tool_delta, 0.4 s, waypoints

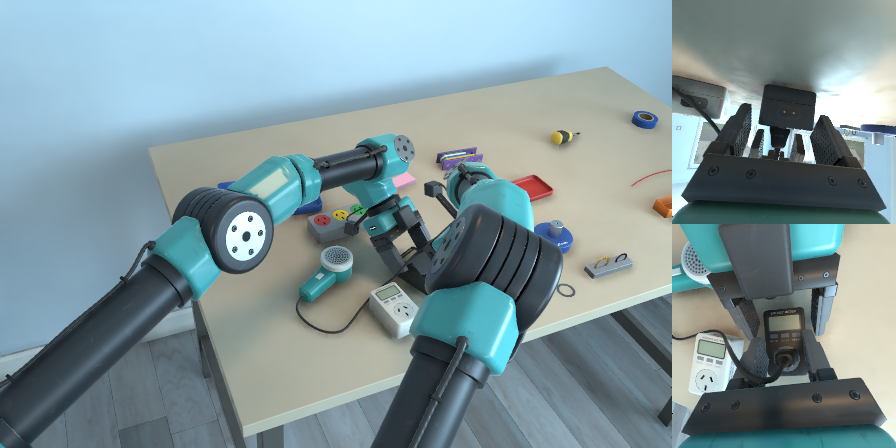R 206 789 841, -45 81 37, 63 0 78, 44. L 179 813 866, 52 70 -48, 68 0 73, 73. Camera 855, 3 65 76, 100 -4 0

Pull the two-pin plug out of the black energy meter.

R501501500496509505500 L505500518500500500500
